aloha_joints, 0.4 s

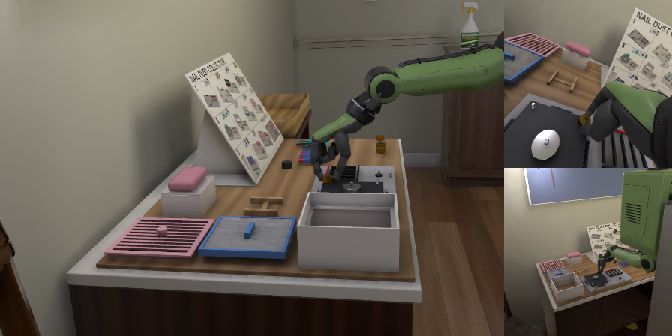R joints 10 4 75 -47 25, 554 -191 836, 6 18 -98, 94 -35 0, 7, tips 13 31 124, 15 62 125, 6 45 63, -10 43 55. Torso joints 865. Base. Camera 681 1015 1238, 3 -95 -30, -100 -1 -6
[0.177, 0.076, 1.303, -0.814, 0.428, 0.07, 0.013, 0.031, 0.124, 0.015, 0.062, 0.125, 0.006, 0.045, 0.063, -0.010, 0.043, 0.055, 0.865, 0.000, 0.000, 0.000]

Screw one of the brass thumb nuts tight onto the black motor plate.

[0.175, 0.077, 1.303, -0.812, 0.437, 0.14, 0.010, 0.027, 0.123, 0.016, 0.067, 0.125, 0.006, 0.045, 0.063, -0.010, 0.043, 0.055, 0.865, 0.000, 0.000, 0.000]
